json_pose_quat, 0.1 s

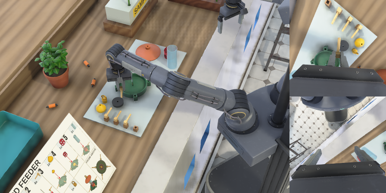R 377 7 1268, 0 0 -100, 0 100 0, 110. L 440 583 1116, -2 1 -100, 44 90 0, 13. Base. Camera -742 1033 2536, 58 -28 -77, -50 -87 -6
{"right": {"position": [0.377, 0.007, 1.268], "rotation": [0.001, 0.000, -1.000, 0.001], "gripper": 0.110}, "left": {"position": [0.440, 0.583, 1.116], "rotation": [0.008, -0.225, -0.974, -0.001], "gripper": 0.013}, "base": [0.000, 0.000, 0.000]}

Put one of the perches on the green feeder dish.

{"left": {"position": [0.452, 0.582, 1.115], "rotation": [0.009, -0.312, -0.950, -0.002], "gripper": 0.008}}
